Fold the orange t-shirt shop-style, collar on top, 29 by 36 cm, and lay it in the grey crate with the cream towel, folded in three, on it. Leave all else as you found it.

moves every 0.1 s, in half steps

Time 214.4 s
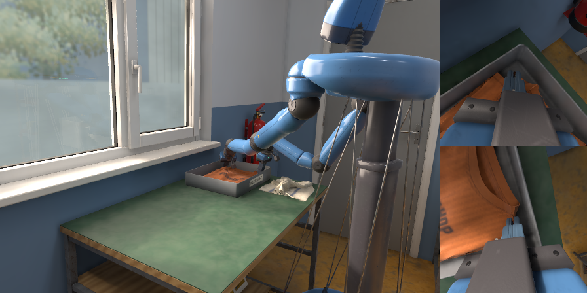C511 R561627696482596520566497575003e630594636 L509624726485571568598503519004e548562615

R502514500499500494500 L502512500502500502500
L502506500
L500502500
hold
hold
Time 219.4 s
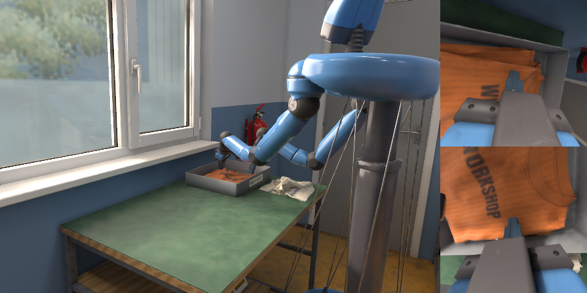C511 R545621676474596498556517581000e623590635 L503621701489586550559465573000e547577601

R503540492500494498500 L502538496500496500500
R501534494 L502534496
R502528496498498500500 L502528498
R502520498498498500500 L502520498
R502514500500498500500 L500514498
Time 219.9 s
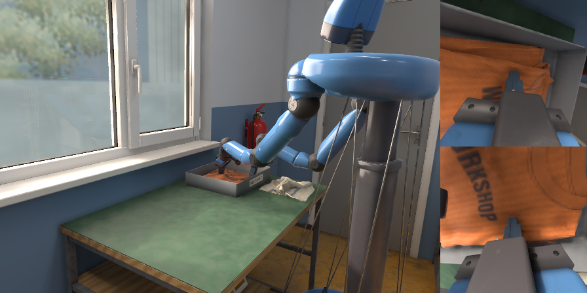C511 R545629675475597496554518582000e625592634 L503629700488586550558465573000e548579600

R500508500 L500508500
hold
hold
hold
R498504500 L498506500
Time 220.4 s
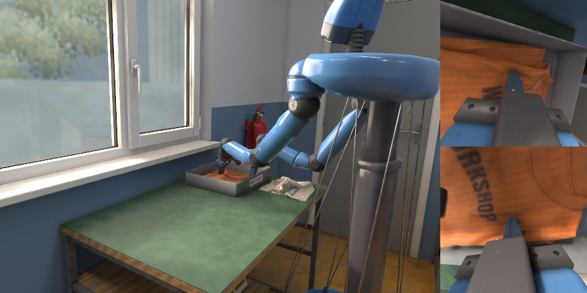C511 R545630675474597496554517583000e625592633 L503629700488586550558465573000e548578600

R496502502 L496506502
R494502505 L494506503
R491504507 L492506505
R489504507 L489506507
R489502507 L487506507
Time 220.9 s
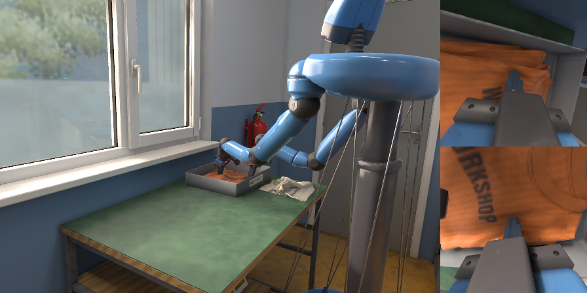C511 R544630676475597496554517583000e623591634 L502629701488586550558465573000e546577602

R489504507 L487506507
R487504509 L487506507
R487502509 L488506505
R489504507 L490506505
R492504505 L490506505
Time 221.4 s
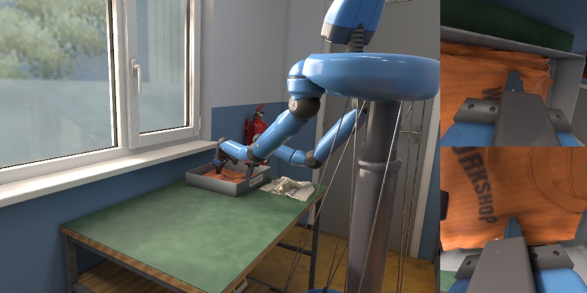C511 R541630677475597496554517583000e621589636 L499629703488586550558465573000e544574604

hold
R496502502
hold
R498504502 L496506500
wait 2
R498498500 L498500500
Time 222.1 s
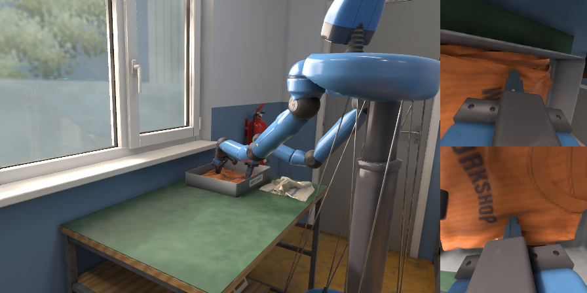C511 R541630678475597496554517583000e621588636 L499629703488586550558465573000e544573604

R498490500 L498494500
R498480502502500500500 L498484500
R500472502 L498474500498500502500
R500466500504500500500 L500466498498502502500
R500462500504502502500 L504458498498504502500
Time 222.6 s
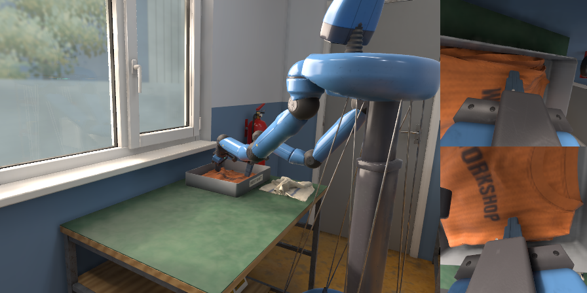C511 R540624678475597498554516583000e620588637 L498624703488586549559467573000e544573604

R500460502504502502500 L504458498496506502500
R500462504504504500500 L506460499496508500500
R501464508504508500500 L510462501496510500500
R501466512506510501500 L514462501494514501500
R501468512506510501500 L516466500494514501500
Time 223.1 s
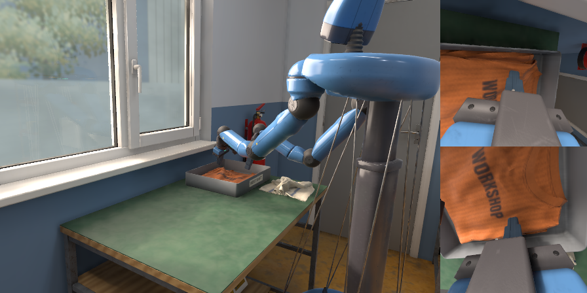C511 R540614680474596504558513580000e618587637 L501613703491588547566470569000e544571606

R501474510504508502500 L514472501496512500500
R501482508504506500500 L510480499498510500500
R501488506504504500500 L506484499498508500500
R498494504 L504492500
R500498500500502500500
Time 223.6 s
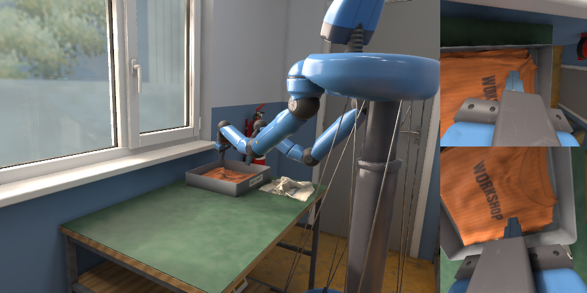C511 R540609682474596509562510578000e617586637 L503607703494589545572472564000e544569607

hold
hold
hold
R500494500e500492500 L500492500e500492500
R500480500e500480500 L500480500e500478500
